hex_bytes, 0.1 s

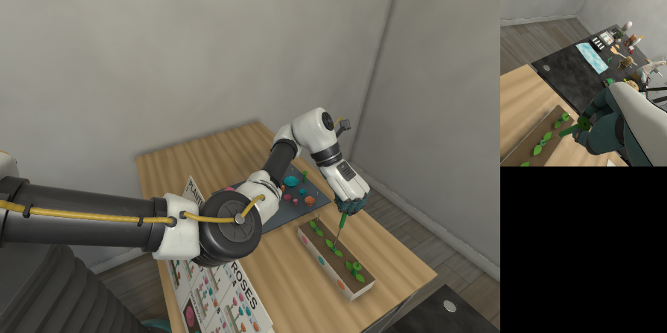R 215 463 384, 3 100 -4, 65 -5 -76, 0, tips 16 36 124, 16 57 125, 6 44 64, -10 42 57, -22 42 52. Base. Camera 697, -3 63 77, 100 5 0

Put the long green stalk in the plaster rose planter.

7F980481C800800800FF7800800800800800800800800800800800800800800800800800800
